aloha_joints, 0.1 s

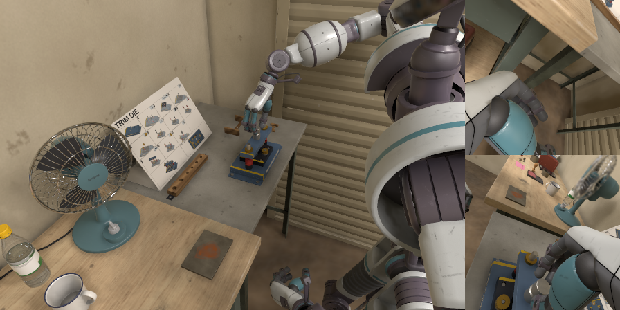R joints 55 94 -62 122 112 -42 -48, 456 -390 1029, 3 3 -100, 47 88 4, 27, tips 21 34 153, 33 81 154, 9 82 154. L joints -16 49 -38 126 35 -23 78, 220 25 778, -20 -90 -39, -87 -2 49, 40, tips 21 -27 153, 30 -88 155, 6 -88 154. Torso joints 552. Base. Camera 211 596 1695, 26 -74 -62, -95 -31 -4
[-0.272, 0.856, -0.659, 2.207, 0.609, -0.410, 1.353, 0.34, 0.021, -0.027, 0.153, 0.030, -0.088, 0.155, 0.006, -0.088, 0.154, 0.955, 1.635, -1.079, 2.133, 1.946, -0.736, -0.842, 0.23, 0.021, 0.034, 0.153, 0.033, 0.081, 0.154, 0.009, 0.082, 0.154, 0.552, 0.000, 0.000, 0.000]

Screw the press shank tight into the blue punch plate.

[-0.271, 0.856, -0.660, 2.207, 0.611, -0.410, 1.353, 0.34, 0.021, -0.027, 0.153, 0.030, -0.088, 0.155, 0.006, -0.088, 0.154, 0.982, 1.528, -1.040, 2.017, 2.087, -1.040, -1.225, 0.23, 0.021, 0.034, 0.153, 0.033, 0.082, 0.154, 0.009, 0.081, 0.153, 0.552, 0.000, 0.000, 0.000]
